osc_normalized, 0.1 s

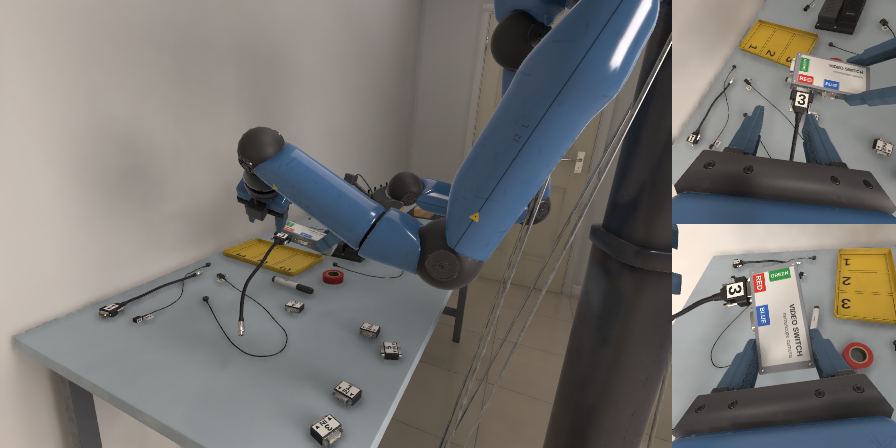R 461 -120 175, 79 0 -62, 0 -100 1, 66. L 560 -9 246, 25 -66 -70, -95 -5 -30, 52. Base. Camera 261 688 461, 20 -94 -28, -97 -22 3

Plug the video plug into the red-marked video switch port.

[0.000, 0.000, 0.000, 0.000, 0.000, 0.000, -0.18, 0.000, 0.000, 0.000, 0.000, 0.000, 0.000, -0.10, 0.000, 0.000, 0.000]
